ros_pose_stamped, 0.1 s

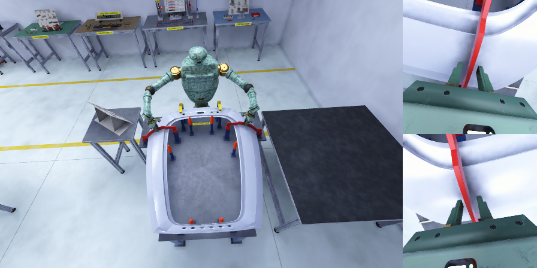R 534 -447 221, 0 19 -98, 100 -1 0, 33. L 541 407 228, 0 -21 -98, -100 1 0, 33. Base. Camera 1572 -16 1481, -60 0 -80, 5 100 -4
right_pose: {position: {x: 0.5339, y: -0.4470, z: 0.2214}, orientation: {x: -0.707, y: -0.700, z: -0.067, w: 0.068}}
right_gripper: {position: 0.0329}
left_pose: {position: {x: 0.5405, y: 0.4073, z: 0.2284}, orientation: {x: 0.700, y: -0.706, z: 0.073, w: 0.076}}
left_gripper: {position: 0.0329}
base: {forward: 0.0000, left: 0.0000, turn_left: 0.000}

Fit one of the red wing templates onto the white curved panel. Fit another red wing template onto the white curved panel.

right_pose: {position: {x: 0.5330, y: -0.4466, z: 0.2218}, orientation: {x: -0.707, y: -0.701, z: -0.068, w: 0.067}}
left_pose: {position: {x: 0.5409, y: 0.4076, z: 0.2288}, orientation: {x: 0.700, y: -0.706, z: 0.074, w: 0.076}}
base: {forward: -0.0001, left: 0.0000, turn_left: 0.000}
